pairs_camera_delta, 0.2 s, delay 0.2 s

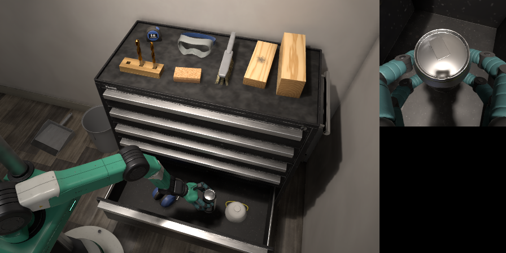R 89 351 1416, 76 37 53, 5 78 -62, 57, tips 19 -37 146, 18 36 146, -18 35 146, -18 -35 146. Camera 1552, -1 -62 -78

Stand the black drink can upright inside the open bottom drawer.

position x=+0 y=+24 z=+29 rotation rx=+0.0 ry=+0.1 rz=+0.0 grip=-15 thumb thumb_x=+0 thumb_y=+17 thumb_z=-4 index index_x=+0 index_y=-27 index_z=-7 middle middle_x=+0 middle_y=-26 middle_z=-7 ring ring_x=+0 ring_y=+25 ring_z=-7
